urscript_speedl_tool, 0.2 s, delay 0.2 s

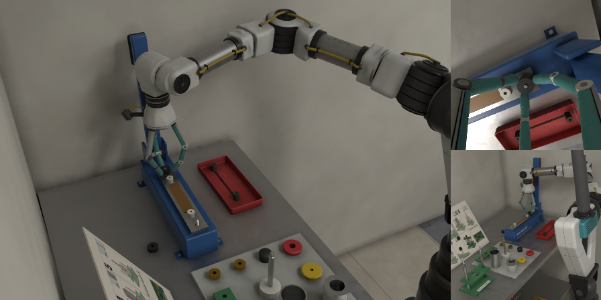R -174 820 1096, 0 100 0, 50 0 87, 25, tips 0 -19 199, 16 10 199, -18 8 200. Base. Camera 918, -1 57 82, 100 1 0

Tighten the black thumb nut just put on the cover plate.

speedl(in_tool([0.000, 0.000, 0.000, 0.00, 0.00, 0.00]), a=5)
rq_move(211)
set_thumb([0.000, 0.000, 0.000])
set_index([0.000, 0.000, 0.000])
set_middle([0.000, 0.000, 0.000])
set_base([0.000, 0.000, 0.00])
